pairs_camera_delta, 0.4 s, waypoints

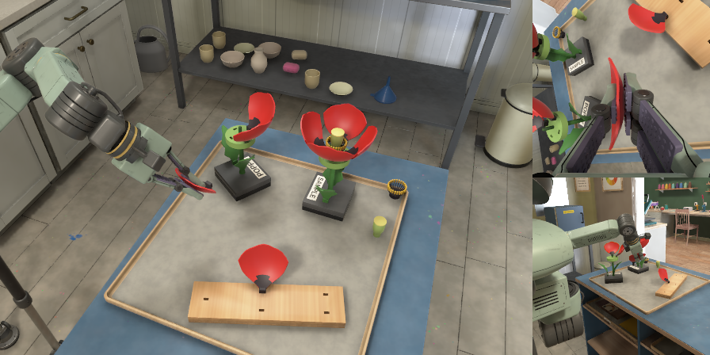R -135 16 871, 64 48 60, -54 84 -10, 5. Base. Camera 816, 0 -72 -70

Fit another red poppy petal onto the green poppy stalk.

position x=+5 y=-106 z=+66 rotation rx=+6.6 ry=+9.4 rz=+10.9 grip=+1 | base forward=+0 left=+0 turn_left=+0.0
